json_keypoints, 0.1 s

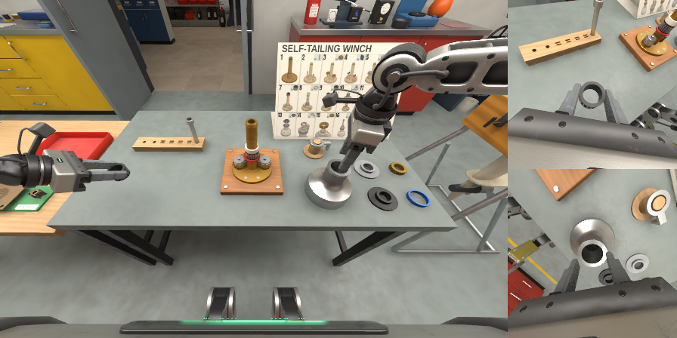R 418 -233 156, 0 0 -100, 94 -34 0, 49. L 412 377 114, 57 -48 -67, -65 -76 0, 42. Base. Head 0 50. Camera 117 0 470, 64 0 -77, 0 -100 0
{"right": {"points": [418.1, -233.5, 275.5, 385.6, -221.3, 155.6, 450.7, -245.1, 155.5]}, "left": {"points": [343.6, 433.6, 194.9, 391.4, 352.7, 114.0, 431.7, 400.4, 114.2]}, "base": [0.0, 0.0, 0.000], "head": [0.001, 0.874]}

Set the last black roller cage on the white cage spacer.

{"right": {"points": [418.1, -233.6, 275.6, 385.7, -221.4, 155.6, 450.8, -245.1, 155.6]}, "left": {"points": [354.6, 386.1, 218.5, 405.6, 308.5, 138.0, 439.6, 348.7, 138.1]}, "base": [-0.1, 0.0, 0.000]}
